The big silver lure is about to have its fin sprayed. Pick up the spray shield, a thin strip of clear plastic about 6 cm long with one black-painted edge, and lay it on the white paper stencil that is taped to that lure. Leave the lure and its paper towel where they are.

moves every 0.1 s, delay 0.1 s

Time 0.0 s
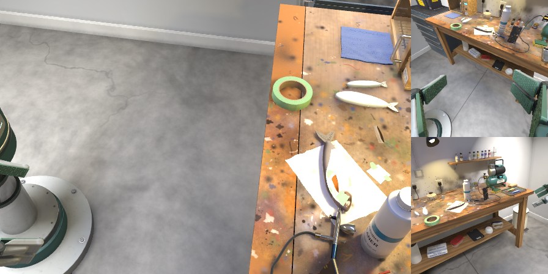C552 R422673341574562526536497407164e329513416

hold
R506500503499500500500
R517500507497499500500
R528500512494499503500
R536499516491501507500
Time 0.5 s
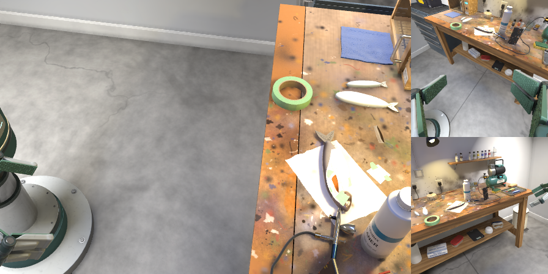C552 R429673344572565524537494407164e330512420

R541498520490502508500
R543498520491503507500
R544499520491503506500
R546500521491502505500
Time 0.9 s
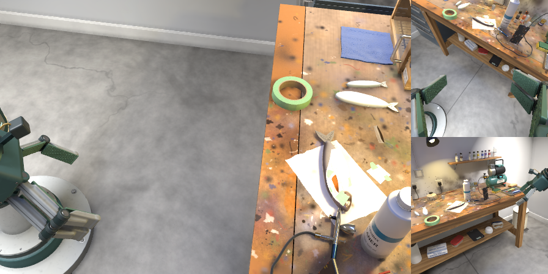C552 R445672352564575515536487408164e330510430

R547500521491502504496
R548500521492502504500
R547500522492501504492
R549502521493501503500
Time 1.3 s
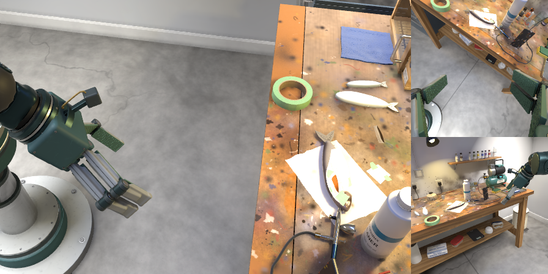C552 R466673361557582503536479409157e333510435

R548502522494502503494
R548502521494502503500
R548502521495502503493
R548504521496502502500
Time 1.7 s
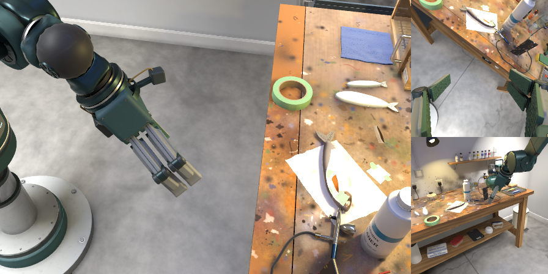C552 R491674372549587492535472411143e346512436

R549504521497502502491
R549504521498503501500
R549505521499503501491
R548505521500503500500
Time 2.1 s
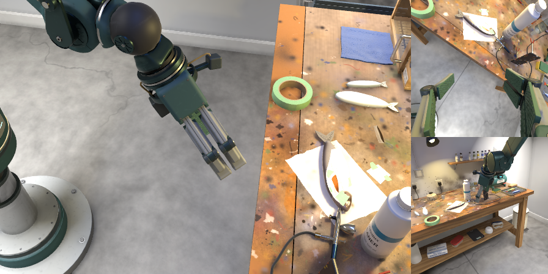C552 R512676382545588486532470410126e361516436

R549506521501503499489
R548506521502502497500
R549508520503502497489
R548508519504503497500
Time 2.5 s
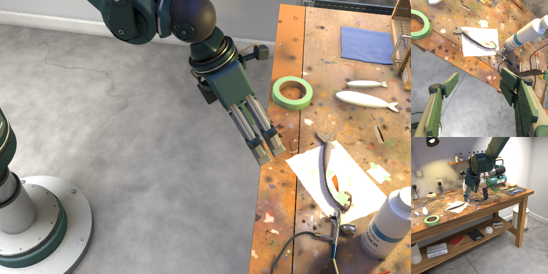C552 R531679390545588486528471409111e372520436

R549509520505503496490
R548509520505503496500
R548510520504504496491
R547511520504504496500
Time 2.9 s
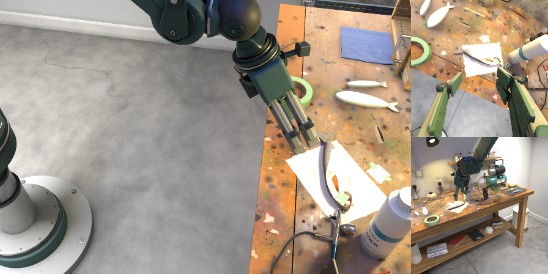C552 R553683399547587489522476405091e388528436

R547511519504504497492
R548513519505504497500
R547514519505504496497
R546515519504503496500
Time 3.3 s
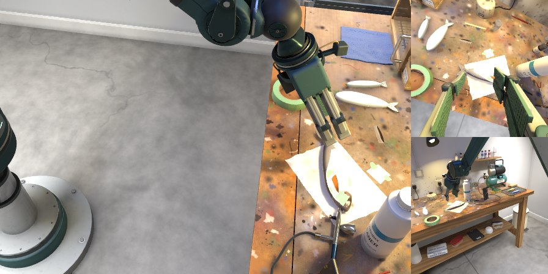C552 R574688408549587491515482403076e403538437

R546517520504503497500
R546520518504503497500
R543521518503503497500
R538521515502502497500
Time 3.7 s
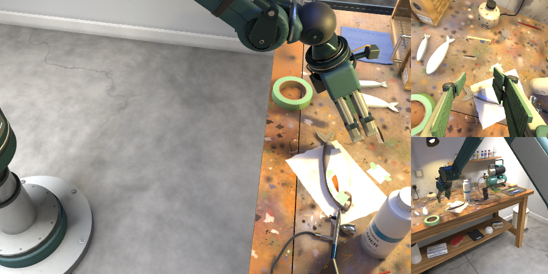C552 R594696417550586493509487401076e418551439

R530519512502500497500
R520515508
R512509505
R505504502
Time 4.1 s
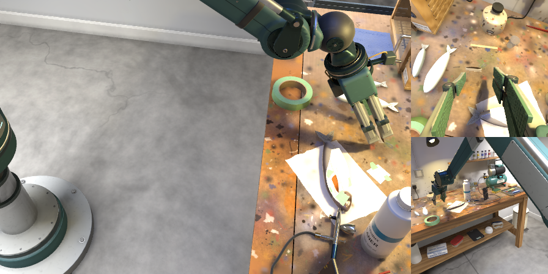C552 R607704422552585494508489401076e430563441

hold
R500500499500500499500
hold
R501500500500500501500
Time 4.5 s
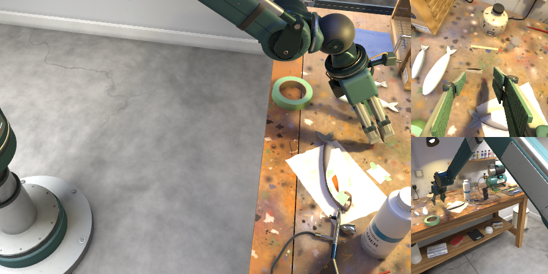C552 R607704422553585494508488401076e430563441

R503501502501500505500
R507503503501500509500
R509504504501500512500
R510504504502500514500
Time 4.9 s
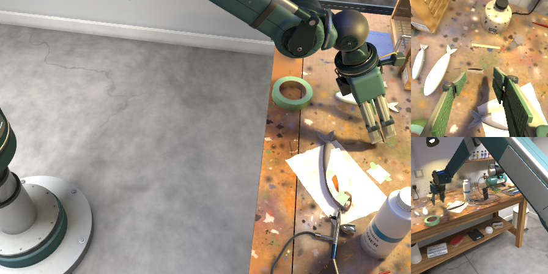C552 R609705423544590495509490401076e432567441

R510504503502500515500
R509505503502500514500
R508506504502500514500
R508507502501500513500
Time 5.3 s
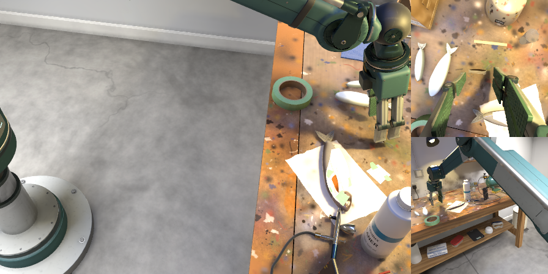C552 R613707425519598498511496401076e446588441

R507508502501500512500
R505507502501500511500
R504507501501500508500
R502505501501500504500
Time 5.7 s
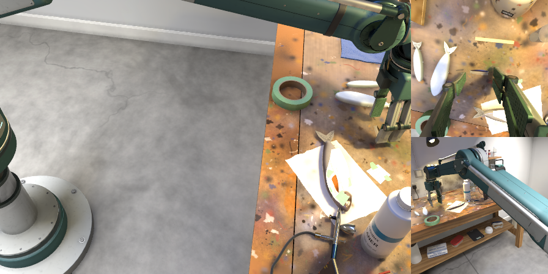C552 R616710426503600499511499401076e454606440

hold
R501501500500500500500
hold
hold
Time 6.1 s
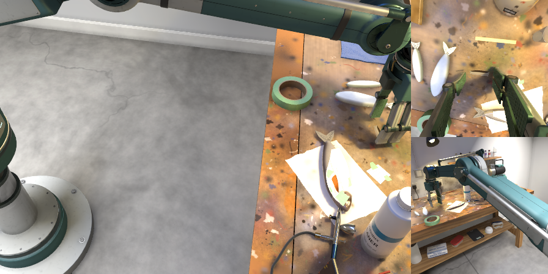C552 R616711426500600500511500401076e456614440

hold
R500502500
R500504500
R501505500
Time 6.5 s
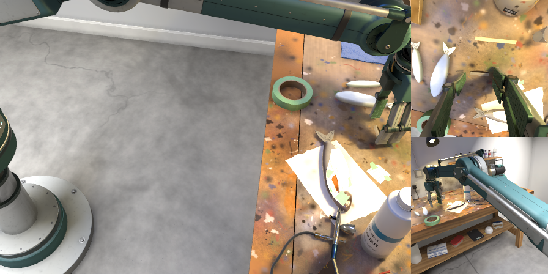C552 R616711426501600500511500401076e456614440

R501505500
R501505500
R501505500500500501500
R501505500
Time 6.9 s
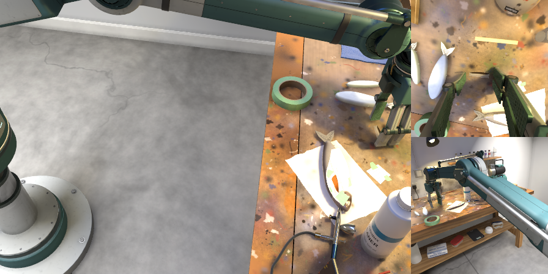C552 R617713426500600500511500401076e457616440

R501505500
R500504500
R500505500
R500505500
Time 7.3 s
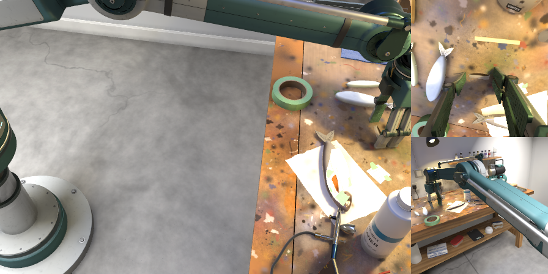C552 R617716426500600500511500401076e457619440

R500505500
R500500500
hold
hold
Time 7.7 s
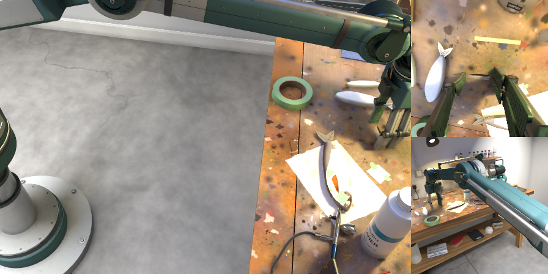C552 R617716426500600500511500401076e457619440

hold
hold
hold
R500501500
R500502500500500500478
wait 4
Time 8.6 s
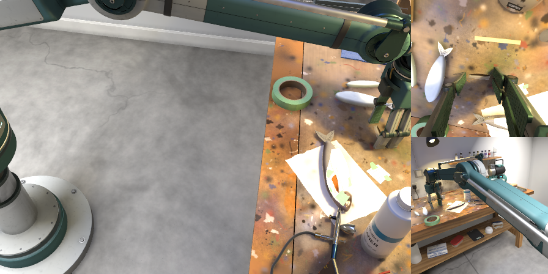C552 R617716426500600500511500401059e457619440

hold
R500503501500500500514
hold
hold
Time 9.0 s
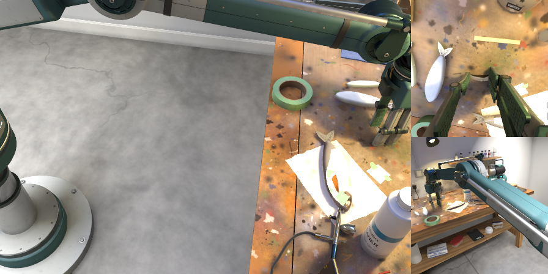C552 R617716426500600500511500401054e457618440

hold
hold
hold
hold
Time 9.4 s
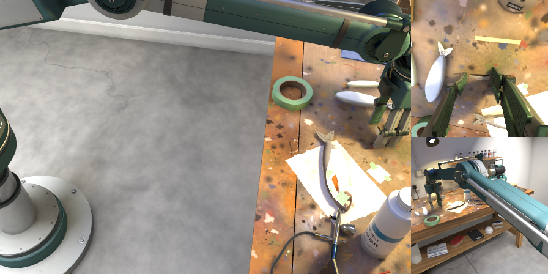C552 R617716426500600500511500401068e457618440

R500500500
R500499500
R502498500
R503498500
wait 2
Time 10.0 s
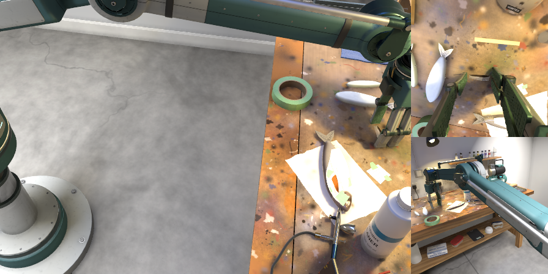C552 R617715426500600500511500401068e458620440

hold
R500500500500487500500
R500500500500473500500
R500500500500465500500
